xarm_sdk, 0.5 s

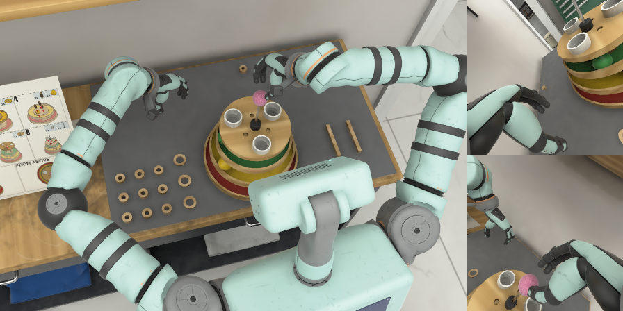R 482 -66 341, 0 25 -97, 100 -2 0, 31, tips 13 17 104, 20 61 105, 5 61 106. L 611 106 185, 0 0 -100, -39 92 0, 53, tips 13 -6 105, 20 -72 106, 5 -71 105. Base. Camera -42 256 1226, 40 -20 -89, -36 -93 5
right.set_servo_cartesian([482.2, -66.4, 341.0, -179.7, -14.4, 88.9])
right.set_gripper_position(325)
right.move_thumb(12.7, 17.4, 104.2)
right.move_index(20.5, 61.1, 105.3)
right.move_middle(4.6, 60.7, 105.6)
left.set_servo_cartesian([610.9, 106.5, 184.5, -179.7, -0.1, -156.9])
left.set_gripper_position(555)
left.move_thumb(12.9, -6.4, 104.7)
left.move_index(20.4, -71.8, 105.5)
left.move_middle(5.4, -71.5, 105.5)
base.move(0.0, 0.0, 0.0)

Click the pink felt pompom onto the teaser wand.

right.set_servo_cartesian([520.4, -142.2, 348.7, -180.1, -7.3, 88.5])
right.set_gripper_position(446)
right.move_thumb(12.8, 11.7, 104.2)
right.move_index(20.5, 66.4, 105.3)
right.move_middle(5.6, 66.4, 105.6)
left.set_servo_cartesian([611.2, 106.2, 184.2, -179.8, -0.1, -156.9])
left.move_thumb(12.8, -6.7, 104.7)
left.move_index(20.4, -72.0, 105.5)
left.move_middle(5.4, -70.8, 105.5)
